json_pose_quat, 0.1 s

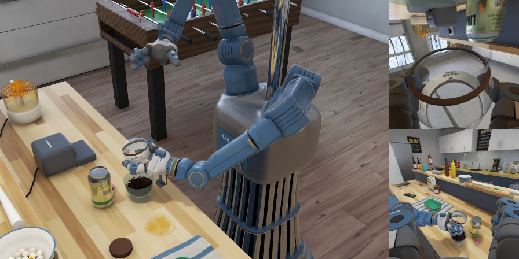R 468 -60 403, 72 69 -7, 69 -72 -7, 115, tips 0 -72 116, 15 70 117, -15 70 117. L 630 61 170, 57 -82 7, 82 57 2, 66, tips 0 43 114, 16 -44 116, -15 -46 117. Camera 1118 1080 1012, -48 -68 -55, -82 58 0
{"right": {"position": [0.468, -0.060, 0.403], "rotation": [0.278, -0.688, -0.249, -0.623], "gripper": 0.115, "thumb": [0.000, -0.072, 0.116], "index": [0.015, 0.070, 0.117], "middle": [-0.015, 0.070, 0.117]}, "left": {"position": [0.630, 0.061, 0.170], "rotation": [0.652, 0.320, 0.602, -0.332], "gripper": 0.066, "thumb": [0.000, 0.043, 0.114], "index": [0.016, -0.044, 0.116], "middle": [-0.015, -0.046, 0.117]}}

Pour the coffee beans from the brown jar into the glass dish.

{"left": {"position": [0.630, 0.076, 0.170], "rotation": [0.658, 0.343, 0.594, -0.310], "gripper": 0.051, "thumb": [0.000, 0.028, 0.111], "index": [0.015, -0.029, 0.114], "middle": [-0.015, -0.029, 0.114]}}
